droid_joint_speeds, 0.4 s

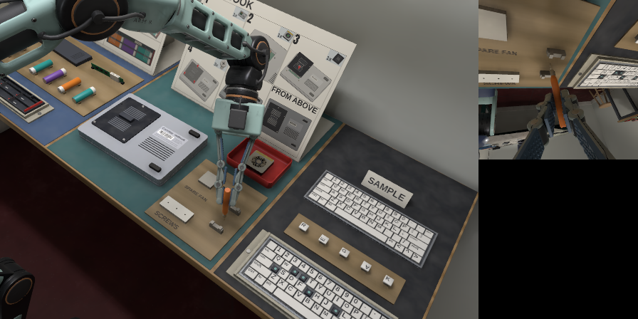R joints 25 65 9 63 -40 89 -34, 454 -320 88, -62 -36 -70, 50 -87 1, 12. Torso joints 371. Base. Camera 22 -596 739, 59 35 -73, 59 -80 9

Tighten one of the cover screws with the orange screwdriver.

[0.37, -0.42, 0.22, 0.55, 0.16, -0.63, -0.06, 0.93, 0.000, 0.000, 0.000, 0.000]
